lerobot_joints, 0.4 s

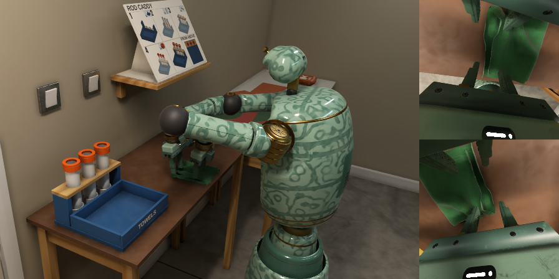R joints 97 -21 -91 48 -126 113 32, 482 144 49, -12 -5 -99, 0 100 -5, 43. L joints 123 38 -121 135 99 -72 118, 392 131 53, 15 -9 -98, 0 -100 9, 43. Torso joints 242. Base. Camera -171 1324 805, 37 -83 -42, -90 -43 7
{"right_j1.pos": 96.7, "right_j2.pos": -20.9, "right_j3.pos": -91.0, "right_j4.pos": 47.7, "right_j5.pos": -126.0, "right_j6.pos": 112.9, "right_j7.pos": 31.8, "right_grip.pos": 39, "left_j1.pos": 122.5, "left_j2.pos": 37.7, "left_j3.pos": -121.2, "left_j4.pos": 135.1, "left_j5.pos": 98.7, "left_j6.pos": -72.4, "left_j7.pos": 118.0, "left_grip.pos": 39, "t1.pos": 241.6, "forward.pos": 0.0, "left.pos": 0.0, "turn_left.pos": 0.0}

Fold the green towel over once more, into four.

{"right_j1.pos": 95.3, "right_j2.pos": -21.7, "right_j3.pos": -91.6, "right_j4.pos": 45.2, "right_j5.pos": -126.1, "right_j6.pos": 111.4, "right_j7.pos": 30.9, "right_grip.pos": 40, "left_j1.pos": 120.4, "left_j2.pos": 37.5, "left_j3.pos": -122.1, "left_j4.pos": 134.7, "left_j5.pos": 95.7, "left_j6.pos": -71.9, "left_j7.pos": 118.7, "left_grip.pos": 35, "t1.pos": 241.5, "forward.pos": 0.0, "left.pos": 0.1, "turn_left.pos": 0.0}
